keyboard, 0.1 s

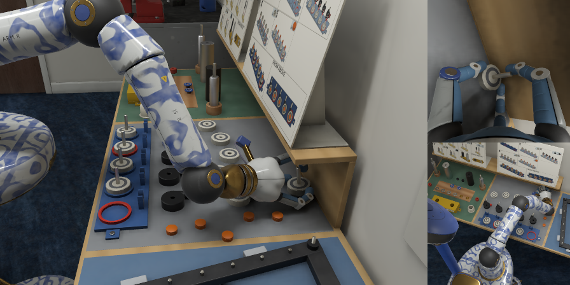R 187 447 652, 80 31 52, 60 -48 -63, 43, tips 0 -33 146, 19 11 143, -27 21 145. Base. Camera 479, 1 49 87, 100 -1 0

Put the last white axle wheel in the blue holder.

> a3 r4 s1 x19 index 0 1 0 middle 0 -2 0
